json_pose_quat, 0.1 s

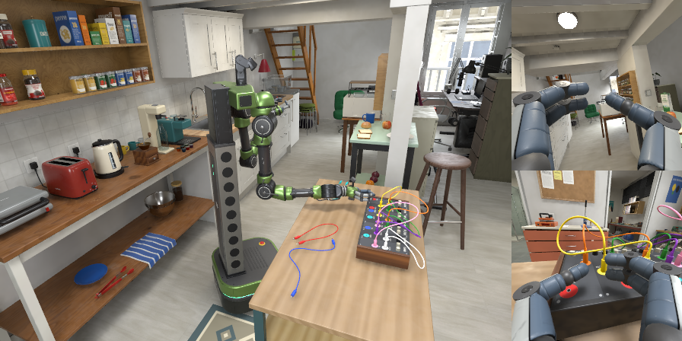R 556 -541 102, 57 -82 5, -82 -56 14, 20, tips 0 -19 129, 12 19 130, -12 18 131. L 496 474 450, 69 52 51, 69 -69 -22, 21, tips 0 20 130, 12 -18 131, -12 -18 131. Base. Camera -446 -1693 877, 28 88 -39, 95 -32 -5
{"right": {"position": [0.556, -0.541, 0.102], "rotation": [0.381, 0.631, -0.277, 0.617], "gripper": 0.020, "thumb": [0.000, -0.019, 0.129], "index": [0.012, 0.019, 0.130], "middle": [-0.012, 0.018, 0.131]}, "left": {"position": [0.496, 0.474, 0.450], "rotation": [0.379, -0.487, -0.097, -0.781], "gripper": 0.021, "thumb": [0.000, 0.020, 0.130], "index": [0.012, -0.018, 0.131], "middle": [-0.012, -0.018, 0.131]}, "base": [0.000, 0.000, 0.000]}

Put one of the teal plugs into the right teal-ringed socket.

{"right": {"position": [0.578, -0.506, 0.137], "rotation": [0.434, 0.628, -0.161, 0.625], "gripper": 0.021, "middle": [-0.012, 0.019, 0.131]}, "left": {"position": [0.497, 0.474, 0.450], "rotation": [0.379, -0.487, -0.096, -0.781], "middle": [-0.012, -0.019, 0.131]}}
